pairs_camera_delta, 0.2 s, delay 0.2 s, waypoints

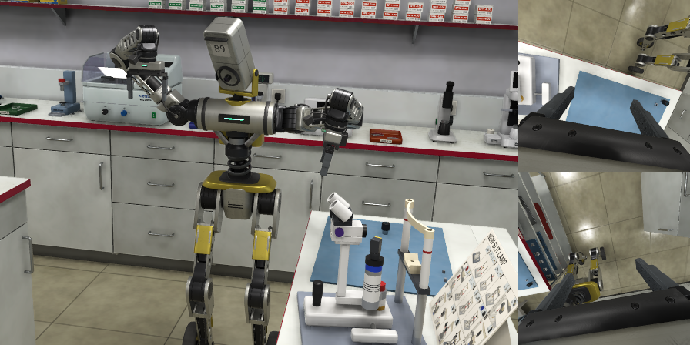R -384 -263 2154, -4 96 28, -99 -8 14, 110. L 199 -22 1901, -21 91 36, 11 -35 93, 100. Base. Camera 846, 4 -96 -28

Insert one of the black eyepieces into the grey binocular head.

R: position x=+0 y=+0 z=+0 | L: position x=+21 y=+14 z=+48 rotation rx=+3.3 ry=+0.7 rz=+5.1 grip=-40 | base forward=+1 left=+0 turn_left=+0.0
